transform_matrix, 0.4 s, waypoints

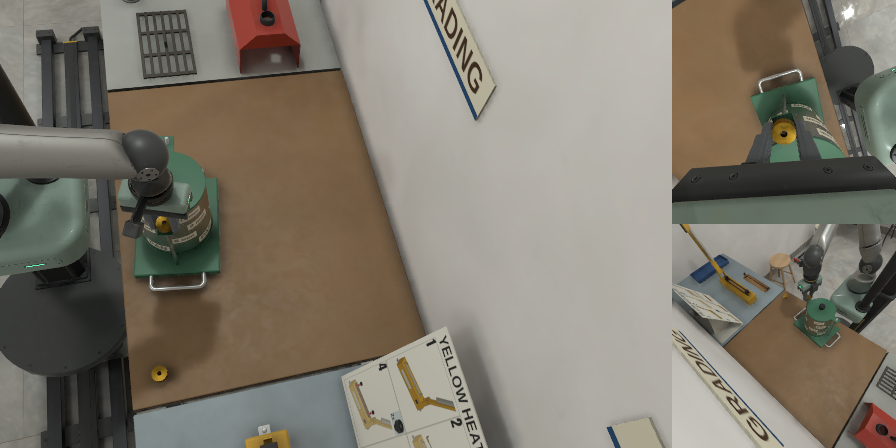R 185 396 213, 0 0 -100, -31 -95 0, 28. Base. Camera 684 480 1149, -42 22 -88, 23 96 13
matrix: 0.951 -0.310 0.001 0.185 -0.310 -0.951 0.003 0.396 0.000 -0.003 -1.000 0.213; gripper: 0.028
base: 0.000 0.000 0.000

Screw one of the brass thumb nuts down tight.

matrix: 0.952 -0.306 0.001 0.185 -0.306 -0.952 0.003 0.396 0.001 -0.003 -1.000 0.213; gripper: 0.051
